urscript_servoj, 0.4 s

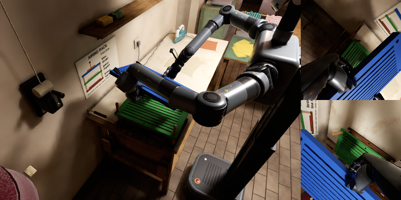R joints 83 56 -100 109 141 -5 110, 553 59 1172, 12 99 10, 21 7 -97, 17, tips 17 29 123, 25 63 125, 6 62 125, -14 60 121. L joints 58 86 -59 93 127 -68 90, 582 292 1244, -6 -94 -33, -27 -30 91, 16, tips 17 -30 123, 25 -63 125, 6 -61 125, -14 -59 121. Torso joints 881. Base. Camera 169 935 1885, 35 -64 -69, -88 -48 0
servoj([1.4561, 0.9688, -1.7408, 1.9001, 2.4535, -0.0910, 1.9181]) # right
rq_move(211) # right
set_thumb([0.017, 0.029, 0.123]) # right
set_index([0.025, 0.063, 0.125]) # right
set_middle([0.006, 0.062, 0.125]) # right
set_ring([-0.014, 0.060, 0.121]) # right
servoj([1.0119, 1.5003, -1.0256, 1.6212, 2.2188, -1.1937, 1.5778]) # left
rq_move(213) # left
set_thumb([0.017, -0.030, 0.123]) # left
set_index([0.025, -0.063, 0.125]) # left
set_middle([0.006, -0.061, 0.125]) # left
set_ring([-0.014, -0.059, 0.121]) # left
set_torso([0.881])
set_base([0.000, 0.000, 0.0000])

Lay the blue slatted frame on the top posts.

servoj([1.6118, 0.9292, -1.8546, 1.8450, 2.4587, -0.2279, 1.9950]) # right
rq_move(250) # right
set_thumb([0.020, 0.056, 0.112]) # right
set_index([0.024, 0.046, 0.119]) # right
set_middle([0.006, 0.054, 0.121]) # right
set_ring([-0.014, 0.054, 0.118]) # right
servoj([0.8988, 1.4688, -1.0127, 1.5618, 2.3443, -1.1293, 1.5040]) # left
rq_move(253) # left
set_thumb([0.019, -0.056, 0.113]) # left
set_index([0.024, -0.044, 0.117]) # left
set_middle([0.006, -0.053, 0.122]) # left
set_ring([-0.014, -0.056, 0.120]) # left
set_base([0.000, 0.000, 0.0003])
